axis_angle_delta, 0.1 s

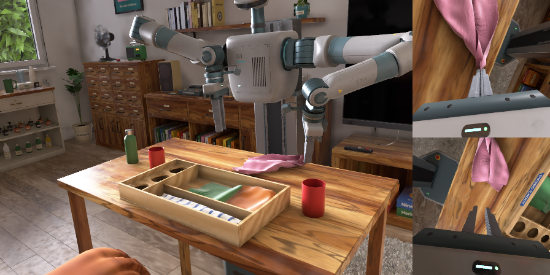R 457 40 136, 0 8 -100, 95 30 2, 24. L 353 332 34, -26 -21 -94, -81 -49 33, 2. Base. Camera 1425 802 460, -73 -63 -28, -64 77 -6

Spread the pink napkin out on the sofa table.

right position: -0.7 0.8 -0.4; rotation: 0.01 -0.08 1.00 11.6
left position: 0.0 0.0 0.0; rotation: -0.24 -0.24 0.94 0.1; gripper: 0.0
base: 0.0 0.0 0.0
